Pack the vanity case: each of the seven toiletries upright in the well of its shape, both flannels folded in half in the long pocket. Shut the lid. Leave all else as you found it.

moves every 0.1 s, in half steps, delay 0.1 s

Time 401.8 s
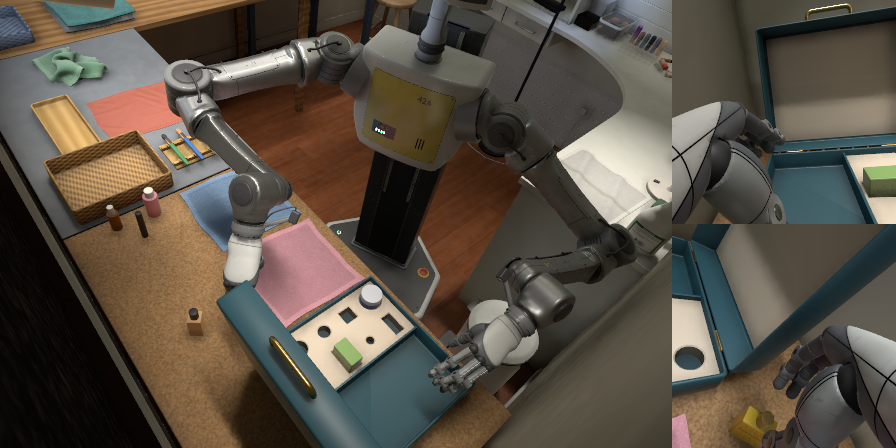C550 R476721378500600501486500401042t514521634i526580636m507579636r489544571e433665480 L578718349440580502548534581104t509510633i525388635m506387635r489387631e689710421

R490504493
hold
R499498504500500500500
hold
hold
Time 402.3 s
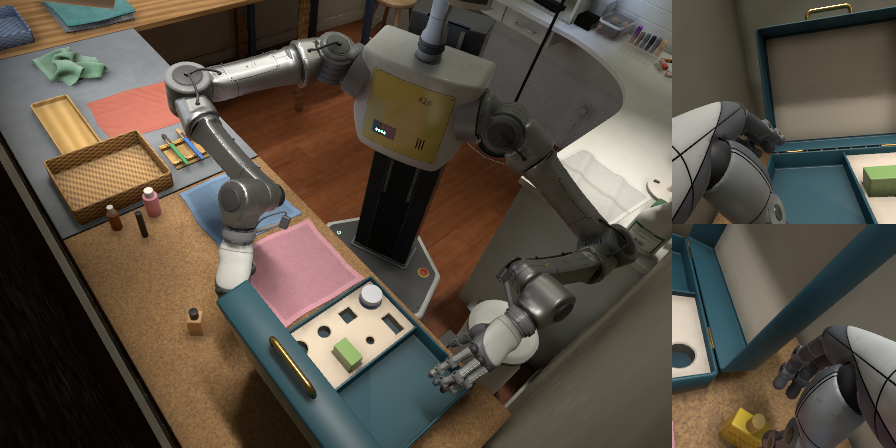C550 R474723377500600500488500401042t514521634i526580636m507579636r489544571e433666480 L579718349440580502548534581104t509510633i525388635m506387635r489387631e689710421

hold
hold
R501524503t500502500i499499500m500498500
R502550501498502499500t500506499i499496499m500496499r500500499
R501564503t500501500i500498500m500499500r500499500
R499558502t500501500
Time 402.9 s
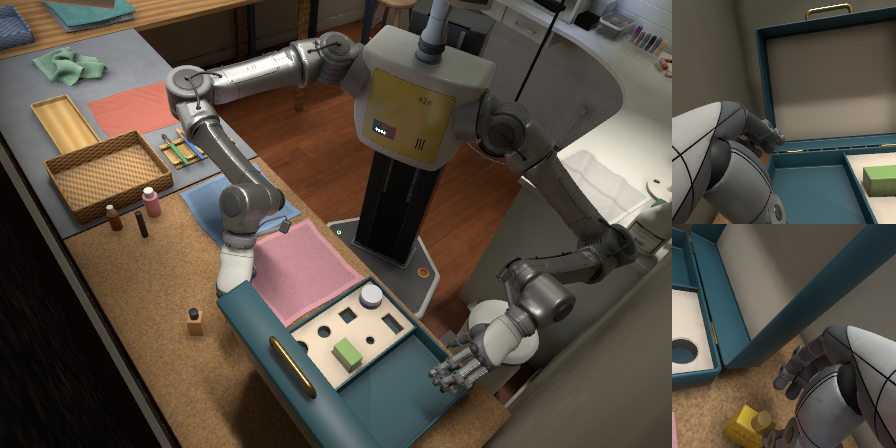C550 R474728376500600500488500401038t514524634i525578635m507577636r489544571e434670480 L579718349440580502548534581104t509510633i525388635m506387635r489387631e689710421

R501556503499502502500t500499500m500501500
R501552503e508530496
R499532504r500501500
hold
R501500503
